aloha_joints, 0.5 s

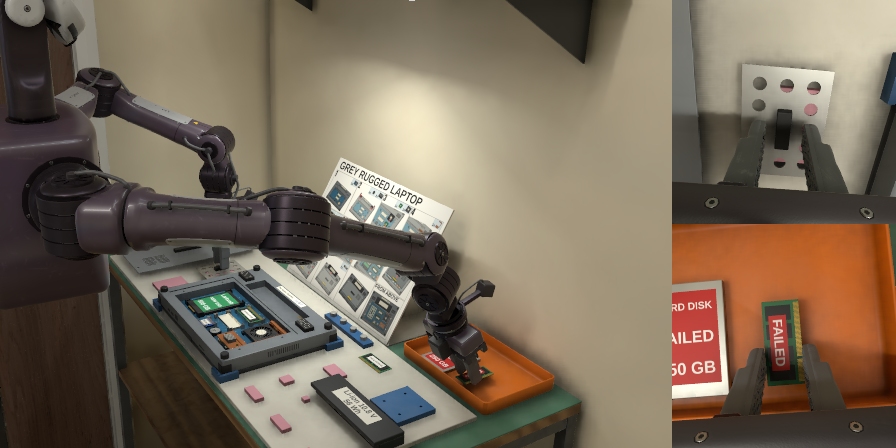R joints 92 35 -121 59 -41 5 -63, 707 -308 812, 42 3 -91, 8 -100 0, 29. L joints 103 60 -123 100 -68 3 -47, 464 334 822, 0 0 -100, 7 -100 0, 28. Torso joints 685. Base. Camera -70 -1274 1564, 43 83 -36, 89 -46 1
[1.806, 1.041, -2.145, 1.743, -1.184, 0.049, -0.817, 0.26, 1.601, 0.605, -2.111, 1.025, -0.719, 0.092, -1.092, 0.26, 0.685, 0.000, 0.000, 0.000]

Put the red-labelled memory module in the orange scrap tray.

[1.783, 1.037, -2.149, 1.734, -1.161, 0.037, -0.821, 0.26, 1.569, 0.590, -2.112, 0.996, -0.696, 0.092, -1.096, 0.00, 0.685, 0.000, 0.000, 0.000]
